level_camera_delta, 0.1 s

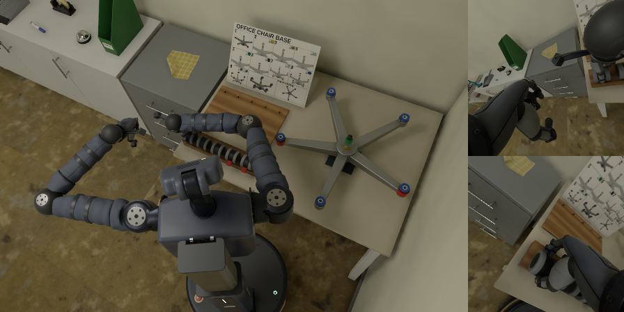R -356 1462 882, -10 98 -18, 48 21 86, 48, tips 15 16 125, 24 79 126, 6 80 125, -10 40 66, -21 39 59. L -540 1308 801, 0 100 0, 1 0 -100, 28, tips 16 -17 107, 16 -77 107, 6 -43 74, -10 -40 66, -21 -39 60. Base. Camera 2300, -9 88 46, 99 11 0

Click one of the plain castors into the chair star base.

R500497501500500500483t505546482i498475494m499474491r500500497l501500497 L500500500500500500501t499501500i500500500m500500499r500500500l500500500 B500500500
